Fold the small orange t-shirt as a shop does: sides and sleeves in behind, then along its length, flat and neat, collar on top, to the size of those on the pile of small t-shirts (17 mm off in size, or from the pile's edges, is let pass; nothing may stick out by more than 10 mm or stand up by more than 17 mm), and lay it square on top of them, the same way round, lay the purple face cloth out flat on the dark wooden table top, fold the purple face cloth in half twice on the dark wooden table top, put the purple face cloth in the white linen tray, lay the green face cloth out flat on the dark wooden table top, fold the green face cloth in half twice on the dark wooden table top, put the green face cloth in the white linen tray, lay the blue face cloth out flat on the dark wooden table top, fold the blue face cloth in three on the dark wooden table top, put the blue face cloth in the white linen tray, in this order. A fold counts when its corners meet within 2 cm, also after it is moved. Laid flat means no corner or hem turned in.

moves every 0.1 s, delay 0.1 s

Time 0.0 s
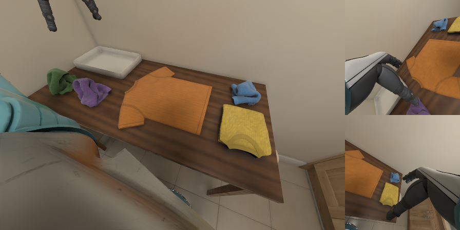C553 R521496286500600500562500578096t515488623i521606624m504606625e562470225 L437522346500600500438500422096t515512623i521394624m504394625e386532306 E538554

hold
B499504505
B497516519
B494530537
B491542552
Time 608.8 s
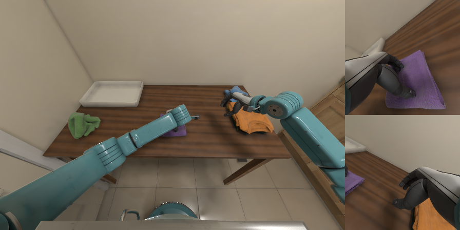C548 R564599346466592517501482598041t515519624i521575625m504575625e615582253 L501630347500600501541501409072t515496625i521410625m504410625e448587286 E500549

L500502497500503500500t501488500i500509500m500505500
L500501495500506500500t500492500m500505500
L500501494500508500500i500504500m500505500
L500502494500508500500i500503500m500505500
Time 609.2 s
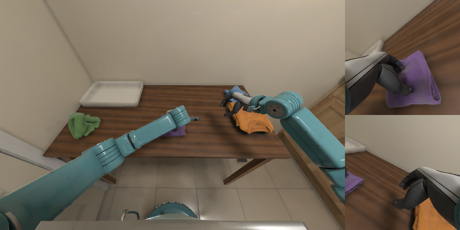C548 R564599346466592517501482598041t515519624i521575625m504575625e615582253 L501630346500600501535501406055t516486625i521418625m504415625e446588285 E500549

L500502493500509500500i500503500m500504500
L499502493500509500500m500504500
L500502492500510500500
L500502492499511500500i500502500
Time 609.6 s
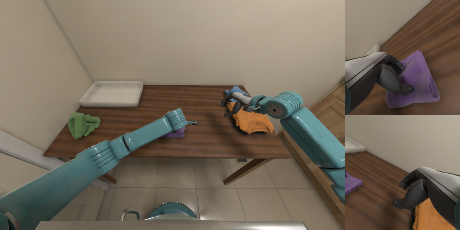C548 R564599346466592517501482598041t515519624i521575625m504575625e615582253 L501630343500600502523502403051t516485625i521420625m504419625e441590284 E500549

L500502491499512500500m500502500
L499502490500513501500i500502500
L500502489500514500500m500502500
L500503489499514500500
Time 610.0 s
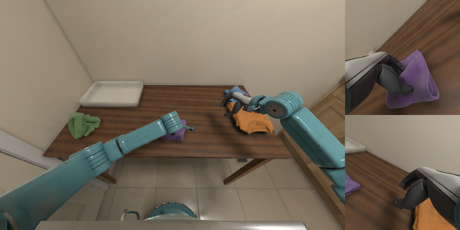C548 R564599346466592517501482598041t515519624i521575625m504575625e615582253 L501630340500600502505502400049t516485625i521421625m504421625e435590283 E500549

L499503489499515500500
L499502488499516500500
L499502487499517500500i500502500
L500503486500517500500m500501500
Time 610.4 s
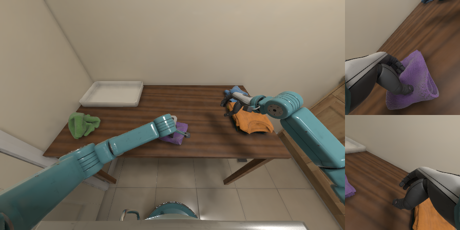C548 R564599346466592517501482598041t515519624i521575625m504575625e615582253 L501630336501600501486501401049t516485625i521421625m504421625e430591282 E500549

L500503486500518500500
L500502486499518500500m500501500
L499502487499518500500
L499503487499518500500m500501500
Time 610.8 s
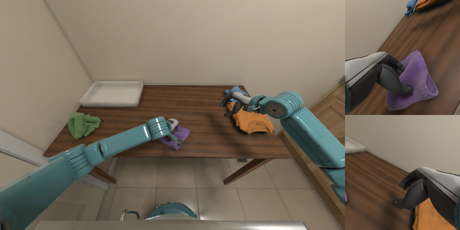C548 R564599346466592517501482598041t515519624i521575625m504575625e615582253 L501630330501600501459502409048t515485625i521422625m504422625e421590281 E500549

L500503486500518500500
L500502486500517500500t500500499
L499502487499517501500m500501500
L499503487499517501500i500502500
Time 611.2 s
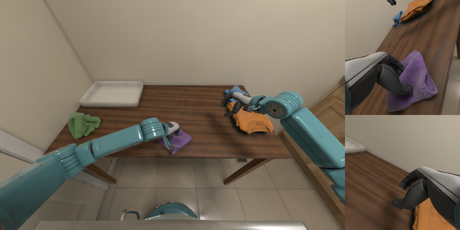C548 R564599346466592517501482598041t515519624i521575625m504575625e615582253 L501630325501600501438502422047t515484624i521422625m504423625e416588281 E500549

L500503488499516500500
L500502488499515500500t500501501
L499502489499514500500
L499503489499513500500
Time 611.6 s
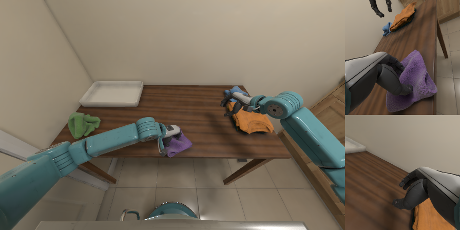C548 R564599346466592517501482598041t515519624i521575625m504575625e615582253 L501630321501600501424501435046t515484624i521423625m504423625e413586281 E500549

L499503490499512500500m500501500
L500502491500512500500
L500502491500511500500t500501500
L499503492499510500500i500502500
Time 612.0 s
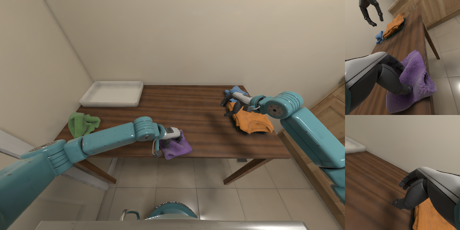C548 R564599346466592517501482598041t515519624i521575625m504575625e615582253 L501630317502600501413502450045t515484624i521423625m504424625e410583282 E500549

L499502492499509500500t501500500
L499502493499509501500t501500500
L500502493500509501500m500501500
L500502494500508500500
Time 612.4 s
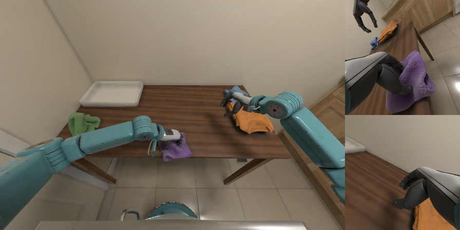C548 R564599346466592517501482598041t515519624i521575625m504575625e615582253 L501630315501600501408501461044t515483624i521424626m504425625e409581283 E500549

L500502495
L499502497499502500500
hold
hold
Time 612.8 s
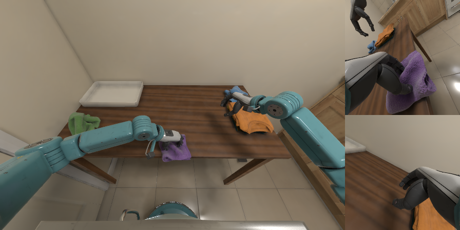C548 R564599346466592517501482598041t515519624i521575625m504575625e615582253 L501630314502600500406502465044t515483624i521424626m504425625e409581283 E500549

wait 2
Lt500502500i500499500m500498501
Lt500503500i500496500m500495501
Lt500504500m500495500
Li501496500m500495500
Lt501503500m500496500
Lt501503500i501497500
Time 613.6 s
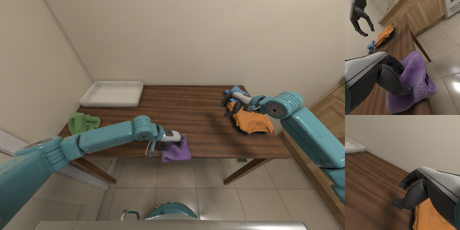C548 R564599346466592517501482598041t515519624i521575625m504575625e615582253 L501630313502600500406502465050t515485624i521420625m504420625e408581283 E500549

Lt501503500i500498500m500497500
Lt501507500i500495499m500494500
Lt501507500i500495499m500493500
Lt500507500i500495500
hold
Lt500507500i500495501m499494501
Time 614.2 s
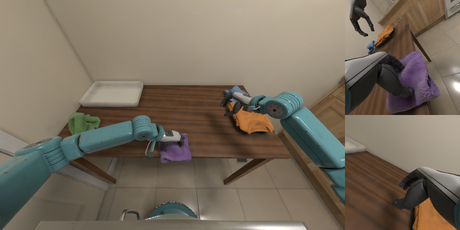C548 R564599346466592517501482598041t515519624i521575625m504575625e615582253 L501630313502600500406502465063t515491624i521414625m504414625e408581283 E500549

Lt500507500
hold
hold
Lt500506500i500496500m500495500
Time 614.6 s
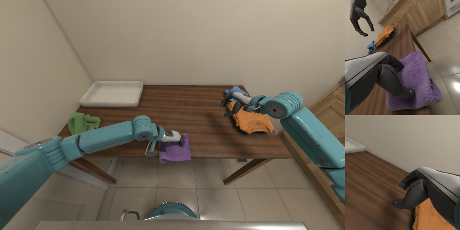C548 R564599346466592517501482598041t515519624i521575625m504575625e615582254 L501630313502600500406502465070t515496624i521411626m504410625e408581283 E500549

Li500496499
Lt500508499i500494499m500494500
hold
Lm501496500
hold
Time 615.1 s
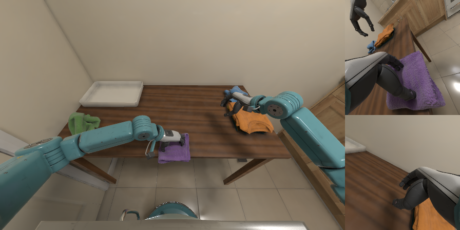C548 R564599346466592517501482598041t515519624i521575625m504575625e615582253 L501630313502600500406502465080t515501624i521406625m504407625e408581283 E500549

Lt500495501i500504501m501500500
Lt500487501i500509501m500504500
Lt500481501i500513501m500506500
Lt500482500i500512500m500506500
